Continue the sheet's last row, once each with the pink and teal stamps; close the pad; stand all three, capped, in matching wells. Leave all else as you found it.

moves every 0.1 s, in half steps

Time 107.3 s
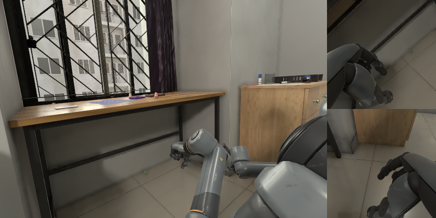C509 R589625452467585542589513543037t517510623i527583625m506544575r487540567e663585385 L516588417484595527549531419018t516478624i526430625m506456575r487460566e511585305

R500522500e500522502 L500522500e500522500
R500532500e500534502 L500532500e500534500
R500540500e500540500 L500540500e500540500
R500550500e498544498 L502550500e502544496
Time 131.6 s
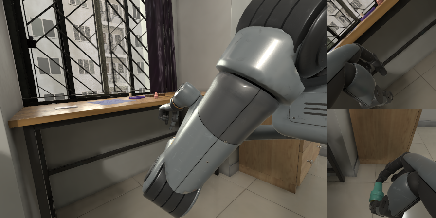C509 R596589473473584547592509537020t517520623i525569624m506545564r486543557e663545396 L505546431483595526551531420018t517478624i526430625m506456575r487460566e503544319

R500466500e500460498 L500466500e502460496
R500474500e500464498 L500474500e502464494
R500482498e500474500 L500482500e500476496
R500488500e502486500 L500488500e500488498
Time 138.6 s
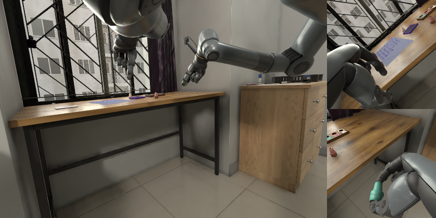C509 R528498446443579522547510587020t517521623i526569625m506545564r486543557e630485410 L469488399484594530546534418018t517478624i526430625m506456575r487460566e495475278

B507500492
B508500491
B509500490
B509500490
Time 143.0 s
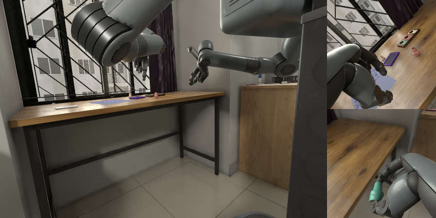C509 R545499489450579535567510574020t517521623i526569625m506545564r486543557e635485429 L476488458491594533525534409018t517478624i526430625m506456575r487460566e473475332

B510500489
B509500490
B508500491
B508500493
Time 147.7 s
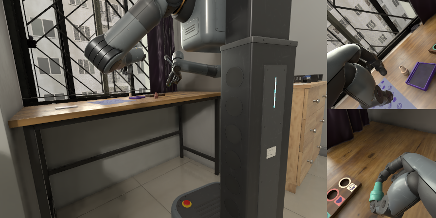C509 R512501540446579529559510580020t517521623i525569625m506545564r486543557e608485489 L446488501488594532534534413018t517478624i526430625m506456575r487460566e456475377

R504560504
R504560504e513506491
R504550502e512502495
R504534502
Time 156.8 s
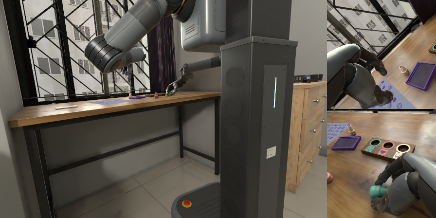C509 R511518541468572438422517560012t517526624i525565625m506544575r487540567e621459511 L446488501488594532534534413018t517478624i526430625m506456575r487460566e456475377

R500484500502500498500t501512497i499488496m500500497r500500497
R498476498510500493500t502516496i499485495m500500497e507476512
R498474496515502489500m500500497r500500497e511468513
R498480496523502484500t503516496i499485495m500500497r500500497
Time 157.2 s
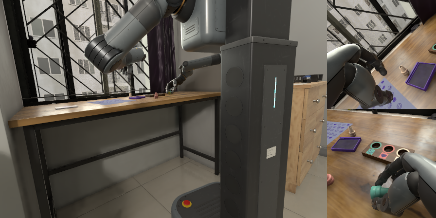C509 R511513541471577443423517561010t516527623i525563625m506544572r487540564e623454513 L446488501488594532534534413018t517478624i526430625m506456575r487460566e456475377

R498488496527502482500m500500497r500500497
R496492496529504482500m500500497r500500497
R496496494529504480500i499485495m500500497r500500497
R496498494531502480500
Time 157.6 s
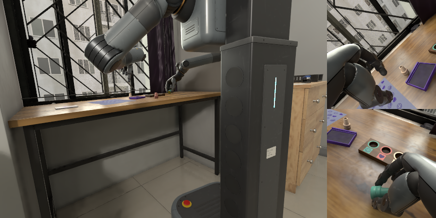C509 R511512540482590461426514566010t516527623i525563625m506544568r487540560e623451514 L446488501488594532534534413018t517478624i526430625m506456575r487460566e456475377

R496498494531502482500m500500497r500501497
R496498494529504482500
R496500494529504480500
R496500494531502480500m500501498r500501499
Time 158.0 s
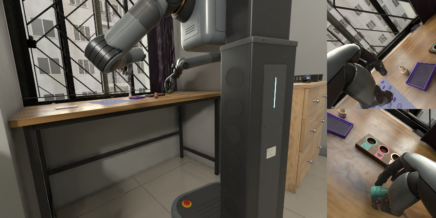C509 R511512540495598483430509571010t515527623i525563625m506544565r487541557e620451515 L446488501488594532534534413018t517478624i526430625m506456575r487460566e456475377

R496500494531502480500
R496500494529502482500
R496500494529502482500
R498502494529504480500e464500504
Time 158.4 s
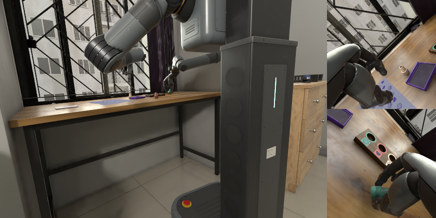C509 R510512540509599505432502573010t515527623i525563625m506545564r487542557e614452515 L446488501488594532534534413018t517478624i526430625m506456575r487460566e456475377

R496502494529504480500
R494504494531504480500
R496504494531504480500
R496502494529502480500
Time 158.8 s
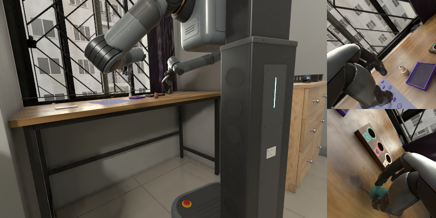C509 R510513539524593527434495575010t515527623i525563625m506545564r487542557e604453516 L446488501488594532534534413018t517478624i526430625m506456575r487460566e456475377

R496502494529502482500t505516496r500501500
R496504494529502482500
R498506494529504480500e451502493
R496504496531504480500
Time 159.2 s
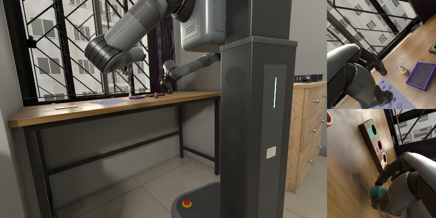C509 R509513539537581546435488575010t517527624i525563625m506545564r486543557e595454514 L446488501488594532534534413018t517478624i526430625m506456575r487460566e456475377

R496502496529504482500
R498502496517502489500
hold
hold
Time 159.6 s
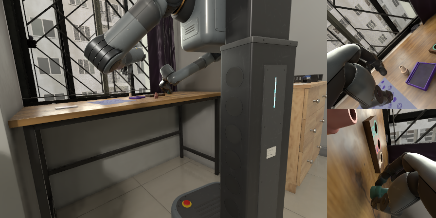C509 R509513538544570555435483574010t517527624i525563625m506545564r486543557e588455513 L446488501488594532534534413018t517478624i526430625m506456575r487460566e456475377

hold
R500504500
R500510500
R500512500
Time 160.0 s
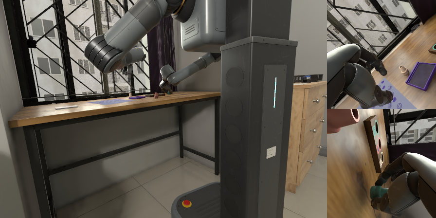C509 R509514539544571555435483574010t517527624i525563625m506545564r486543557e588456512 L446488501488594532534534413018t517478624i526430625m506456575r487460566e456475377

R500510500
R500508500
R500506500
R500506500
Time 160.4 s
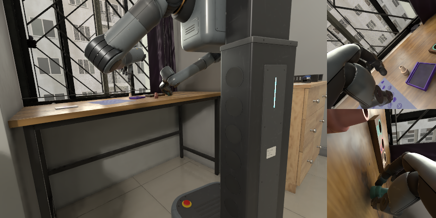C509 R509516539544571555435483574010t517527624i525563625m506545564r486543557e588457512 L446488501488594532534534413018t517478624i526430625m506456575r487460566e456475377

R502506500
R502504500
R500504500
R500506500
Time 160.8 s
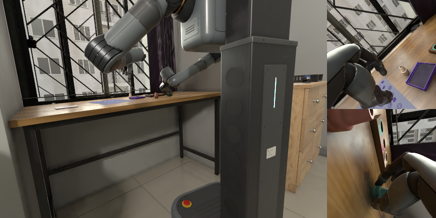C509 R509517539544571555435483574010t517527624i525563625m506545564r486543557e588457512 L446488501488594532534534413018t517478624i526430625m506456575r487460566e456475377

hold
R500500500
hold
hold
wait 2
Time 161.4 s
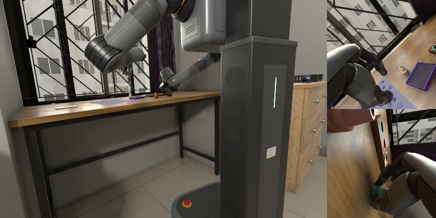C509 R509517539544571555435483574010t517527624i525563625m506545564r486543557e588457511 L446488501488594532534534413018t517478624i526430625m506456575r487460566e456475377

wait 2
Lt500503500i500495501m500500503
Lt500513502i501484503m500496520
Lt500525501i502476502m500480540
Lt500530498i503471498m500450544
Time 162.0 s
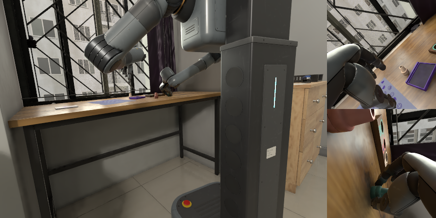C509 R509517539544571555435483574010t517527624i525563625m506545564r486543557e588457511 L446488501488594532534534413051t516495626i527410627m506447606r487460566e456475377

Lt501523496i502479496m500442529
Lm500460510
Lm500479500
Lm500493499
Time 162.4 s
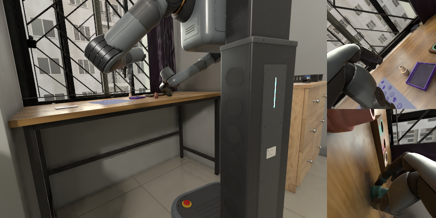C509 R509517539544571555435483574010t517527624i525563625m506545564r486543557e588457511 L446488501488594532534534413096t517513622i529394623m506395625r487460566e456475377

hold
Rt502516496
hold
hold
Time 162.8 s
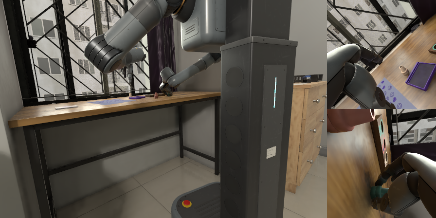C509 R509517539544571555435483574010t516527624i525563625m506545564r486543557e588457511 L446488501488594532534534413096t517513622i529394623m506393624r487460566e456475377

hold
hold
Rt503510498i499490497 Lt500490502i500503501m500504500
Rt501502499i500498499 Lt500484502i499509501m500510500
Rt500499500i500501500 Lt500483501i499511501m500512500
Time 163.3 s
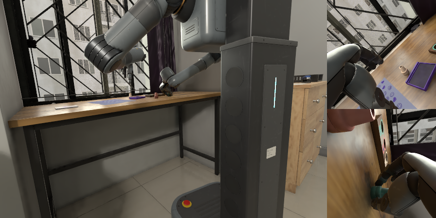C509 R509517539544571555435483574012t516526624i525564625m506545564r486543557e588457511 L446488501488594532534534413085t517501624i528401625m506400624r487460566e456475377

Rt500499500i500501500 Lt499488500i499512500m500512500
Rt500498500i500502500 Lt499490500i499511500m500512500
Rt500498500i500502500 Lt500491500i499512500m500512500
Rt501494500i501507500m500499503r500499502 Lt500491500i499512500m500512500
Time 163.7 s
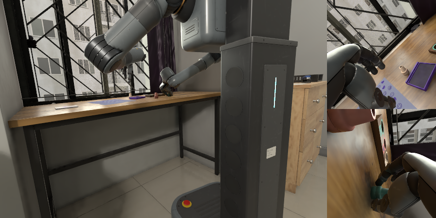C509 R509518539544571555435483574015t516524624i525566625m506545564r486543557e588457511 L446488501488594532534534413057t517488624i527415625m506415624r487460566e456475377

Rt501490500i501511500m500499507r500499505 Lt500496500i500499500m500499500
Rt501492500m500498507r500499505 Lt500490499i500501500m500501500r500500499
Rm500500507r500499505 Lt500499500i500504500m500504500r500500501
Rt501497500m500500505r500499505 Lt500499500i500505500m500505500
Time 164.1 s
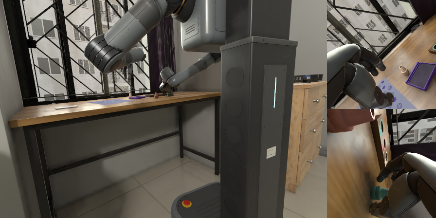C509 R509517539544571555435483574027t516517624i526577625m506543572r487541563e588457511 L446488501488594532534534413046t517482623i527420625m506419625r487460566e456475377

Rt501497500r500499504 Li500505500m500505500r500500501
Rr500499503 Lt500494499r500500499
Lt500501500i500501500m500501500r500500499
Rt502498500 Li500501500m500501500
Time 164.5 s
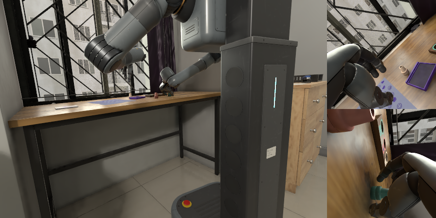C509 R509517539544571555435483574028t516515623i526577625m506544574r487540566e588457511 L446488501488594532534534413042t517481623i526422625m506422625r487460566e456475377

hold
Lr500500501
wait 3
R500494498t502499501
R500476496
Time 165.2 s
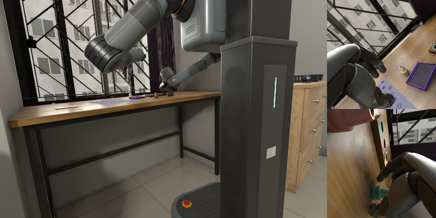C509 R509517538544571555435483574029t517514623i526577625m506544574r487540566e588457512 L446488501488594532534534413044t517483624i526423625m506423625r487460567e456475377

R498452496t501501500
R498430496496500504500t499502500
R500426498491502511500
R511444507483504517500e537478518
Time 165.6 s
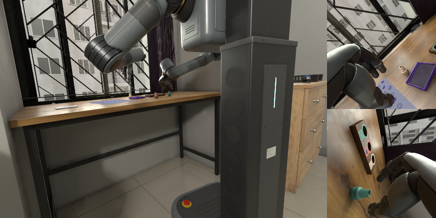C509 R508504537541574553436483575028t517515624i526577625m506544574r487540566e591453514 L446488501488594532534534413044t517483624i526423625m506423625r487460567e456475377

R521466515478506524500e553484514
R523480518476506526500
R525488518476504526500
R525492516476504526500
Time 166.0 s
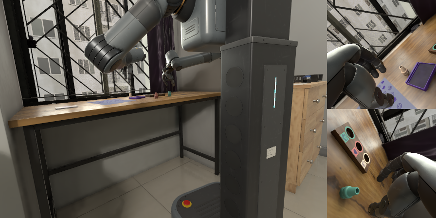C509 R513499540528589537441486580028t517516624i526577625m506544574r487540566e604451516 L446488501488594532534534413044t517483624i526423625m506423625r487460567e456475377

R525492518476506528500 L508500503
R525492518476506528500 L529504516496498498500
R525494518476506526500 L554508532494496496500
R525494520476504526500e560492492 L573510543492494497500
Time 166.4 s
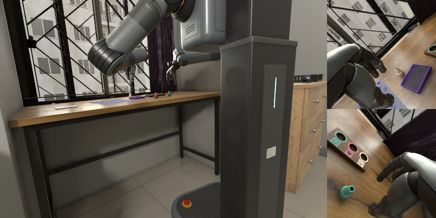C509 R518497544510598518447490584028t517516624i526577625m506544574r487540566e618451515 L453489504489595530536532412044t517483624i526423625m506423625r487460567e457478383

R525494520476504528500e559490490 L583514548490494497500
R527494518476506528500e557492486 L588514550490494495500
R525496516476506526500 L590512550490494495500
R525500516476504526500 L590512550490494495500
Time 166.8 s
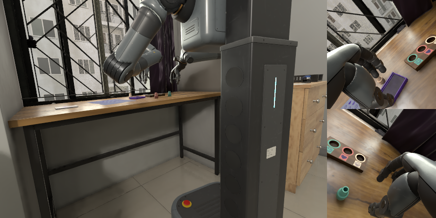C509 R522496547490600500452496588028t517516624i526577625m506544574r487540566e630449512 L471492515491597521541523412044t517483624i526423625m506423625r487460567e461484402

R523502516476504528500 L588514552490494495500
R523506516476506528500 L588514552490496495500e538504588
R521510517476506526500 L588514550490496495500e540498585
R521512515476506526500 L588516550490494495500
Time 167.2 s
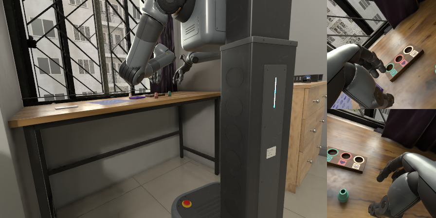C509 R527497550470594482455503589028t517516624i526577625m506544574r487540566e639449508 L491495526494599513545514412044t517483624i526423625m506423625r487460567e470485422

R521516513476506526500 L583522548490494495500
R519520513476504528500 L571532545490494495500
R517522513476504528500 L555540538492496495500
R517522511476504526500 L538538527496496496500e522494527
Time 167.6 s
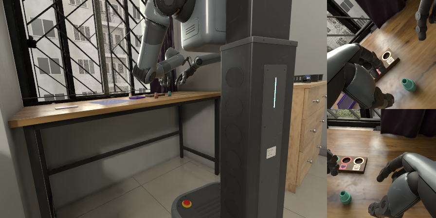C509 R530501552451581467457511589028t517516624i526577625m506544574r487540566e645450504 L507502535497600504550505413044t517483624i526423625m506423625r487460567e481484435

R517524509476506526500 L521528517498498496500e503490518
R515524509476506526500 L509516507e497492508
R513522509480504523500 L500504502500500500500
R506512506489502513500
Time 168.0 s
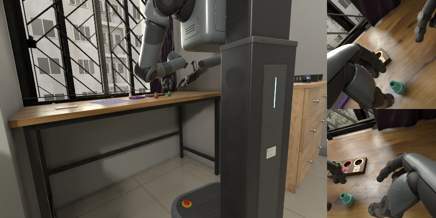C509 R533505554436563456457518588028t517516624i526577625m506544574r487540566e646451503 L510506538498600503551504414044t517483624i526423625m506423625r487460567e481483438

L500500498
R500500498 L500500498
R500500498500500500500
hold
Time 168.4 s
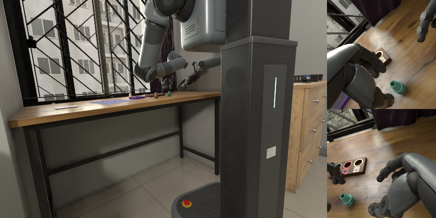C509 R533506554435562455457519588028t517516624i526577625m506544574r487540566e646451502 L510506538498600503551504414044t517483624i526423625m506423625r487460567e481483438

hold
L508516505498500498500
L517532511e503494512
L515540509498500498500e491490511
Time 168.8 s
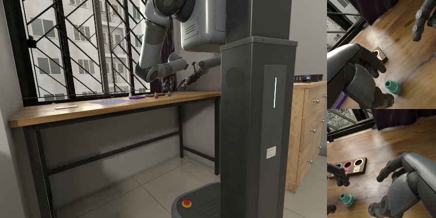C509 R533506554435562455457519588028t517516624i526577625m506544574r487540566e646451502 L512510539499600502551502414044t517483624i526423625m506423625r487460567e482482439

L506540506e490494503
R500498500 L502534502
L500524498
L500514498
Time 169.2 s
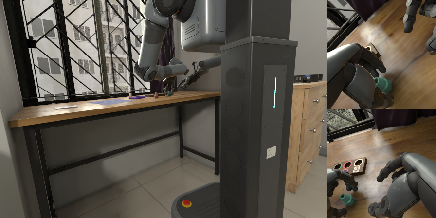C509 R533506554435562455457519588028t517516624i526577625m506544574r487540566e646451502 L513517539499600501551501414044t517483624i526423625m506423625r487460567e481482439

L500504500
hold
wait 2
L500502500
hold
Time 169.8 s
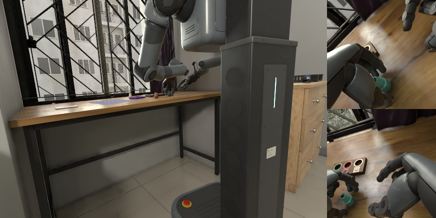C509 R533506554435562455457519588028t517516624i526577625m506544574r487540566e646451502 L513518540499600501551502414044t517483624i526423625m506423625r487460567e481482439

L500504500
L500504500
L500506498
hold
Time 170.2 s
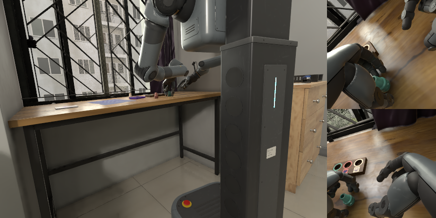C509 R533506554435562455457519588028t517516624i526577625m506544574r487540566e646451502 L513518540499600502551502414044t517483624i526423625m506423625r487460567e481482439

L500500500
hold
hold
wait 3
L500496498t500497500i500504500m500503500
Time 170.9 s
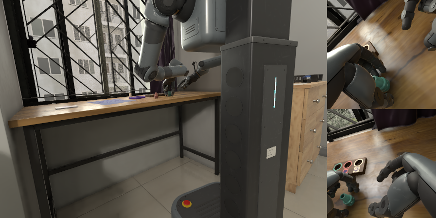C509 R533506554435562455457519588028t517516624i526577625m506544574r487540566e646451502 L513518540499600501551501414044t517483624i526423625m506423625r487460567e481482439

L500492498t500495500i499506500m500505500
Lm500505500
Lt500496500i499506500m500505500
Lt500496500i499506500m500505500
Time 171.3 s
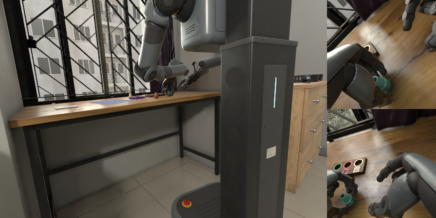C509 R533506554435562455457519588028t517516624i526577625m506544574r487540566e646451502 L513517539499600501551502414034t517479624i526429625m506428625r487460567e481482439

Lt500496500i499506500m500505500
Lt500496500i499506500m500505500
Lt500496500i499506500m500505500
Lt500496500i499506500m500505500
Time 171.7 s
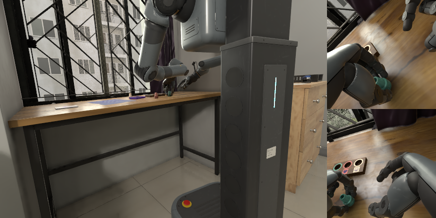C509 R533506554435562455457519588028t517516624i526577625m506544574r487540566e646451502 L513517539499600501551502414022t517474624i525437625m506434625r487460567e481482439

Lt500495500i499507500m500505500
Lt500498499i500502499m500501499
Lt501493498i500503498m500502498r500500498
Lt501488497i500505498m500504498r500500497
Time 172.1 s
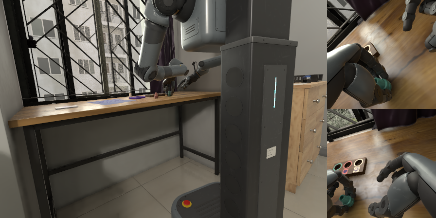C509 R533506554435562455457519588028t517516624i526577625m506544574r487540566e646451502 L513517539499600501551502414020t516475624i525439625m506436625r487460567e481482439

Lt501487497i500506498
Lt501485496i499508497m500506498r500500497
Lt503477493i499512496m500511496r500500497
Lt504473491i499514495m500513495r500500497
